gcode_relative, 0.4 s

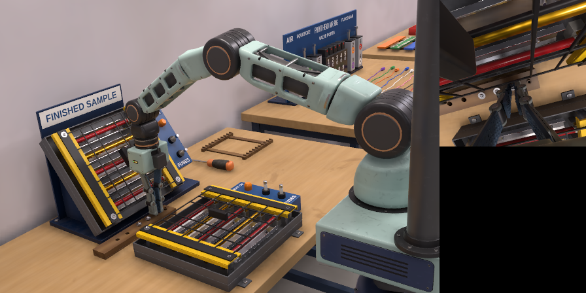R 685 1 44, 0 0 -100, -1 -100 0, 8. Base. Camera -316 909 714, 60 -72 -36, -79 -61 -8

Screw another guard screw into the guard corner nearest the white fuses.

G91 G1 X-2.9 Y-1.2 Z21.7 A0.0 B-0.1 C1.0 S5.1
